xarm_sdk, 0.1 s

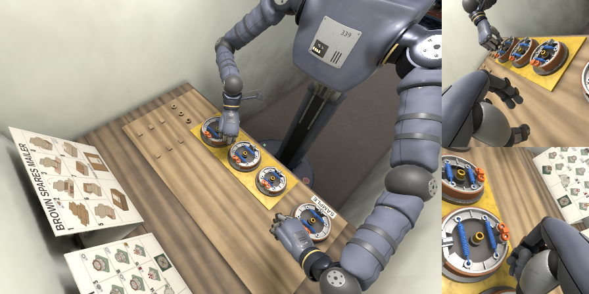R 428 -87 97, 3 2 -100, 71 71 3, 0, tips 21 44 81, 17 48 124, 6 43 74, -10 40 67, -23 39 60. L 565 272 144, 1 -24 -97, 44 87 -21, 31, tips 15 -24 124, 24 -70 125, 7 -70 126, -10 -40 66, -22 -39 60. Base. Camera 806 240 800, -39 -40 -83, -75 66 3
right.set_servo_cartesian([428.2, -87.4, 97.0, 178.1, 0.2, 135.0])
right.set_gripper_position(0)
right.move_thumb(21.3, 44.3, 80.5)
right.move_index(17.4, 47.6, 124.1)
right.move_middle(6.1, 43.4, 74.0)
right.move_ring(-10.2, 40.1, 66.6)
right.move_little(-22.5, 38.7, 59.6)
left.set_servo_cartesian([565.1, 272.5, 144.4, -167.8, 6.8, 154.7])
left.set_gripper_position(277)
left.move_thumb(15.4, -23.6, 124.3)
left.move_index(23.7, -69.7, 125.3)
left.move_middle(6.8, -70.1, 125.7)
left.move_ring(-9.8, -40.2, 65.8)
left.move_little(-21.6, -39.1, 59.7)
base.move(0.0, 0.0, 0.0)

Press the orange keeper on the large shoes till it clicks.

right.set_servo_cartesian([446.2, -134.5, 96.9, 178.1, 0.1, 135.0])
right.move_thumb(21.3, 44.4, 80.6)
right.move_index(17.3, 48.0, 124.2)
right.move_middle(6.1, 43.4, 73.9)
right.move_ring(-9.7, 40.4, 67.3)
right.move_little(-22.5, 38.0, 60.0)
left.set_servo_cartesian([564.9, 272.5, 144.1, -167.8, 6.8, 154.7])
left.move_thumb(15.5, -23.5, 124.3)
left.move_index(23.6, -69.1, 125.3)
left.move_middle(6.8, -70.2, 125.6)
left.move_ring(-9.8, -40.2, 65.1)
left.move_little(-21.4, -39.1, 59.7)
